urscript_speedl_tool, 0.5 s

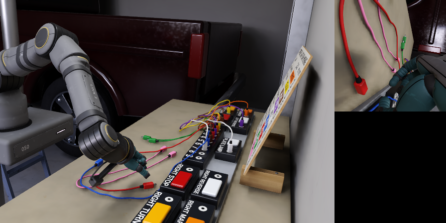R -28 383 701, 70 69 18, -23 -2 97, 11, tips 14 23 91, 15 57 92, 5 36 62. Base. Camera 432, 2 29 96, 100 -6 0

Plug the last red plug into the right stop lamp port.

speedl(in_tool([0.002, 0.000, 0.004, -0.01, 0.00, -0.02]), a=5)
rq_move(218)
set_thumb([0.000, 0.000, 0.000])
set_index([0.000, 0.000, 0.000])
set_middle([0.000, 0.000, 0.000])
set_base([0.000, 0.000, 0.000])
